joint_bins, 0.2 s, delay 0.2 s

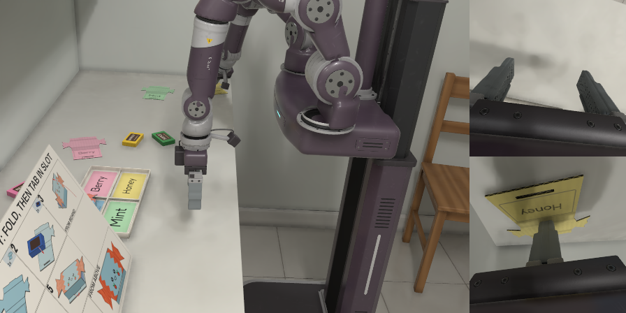R joints 64 65 21 70 0 -15 0, 324 -720 20, 29 -57 -77, 90 44 0, 0. L joints 4 23 39 111 -1 8 1, 348 210 81, -1 0 -100, -7 100 0, 94. Torso joints 714. Base. Camera 315 1235 712, -5 -89 -46, -100 2 7

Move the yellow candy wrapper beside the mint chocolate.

128 124 132 134 129 122 128 0 128 128 128 128 128 128 128 255 128 128 128 128
